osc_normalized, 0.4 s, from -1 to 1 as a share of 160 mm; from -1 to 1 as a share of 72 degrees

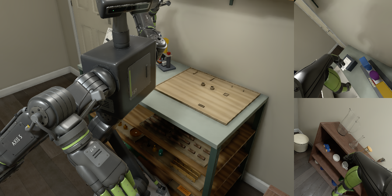R 313 -462 359, 0 0 -100, 100 0 0, 96, tips 15 -12 123, 21 106 124, 4 106 125, -13 107 122, -28 104 102. L -296 787 302, 0 -1 -100, 85 -53 0, 57, tips 15 -11 124, 24 -83 125, 7 -83 125, -10 -40 66, -21 -39 59. Base. Camera 536 -688 801, -43 72 -55, 86 50 -1

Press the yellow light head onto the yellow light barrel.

done
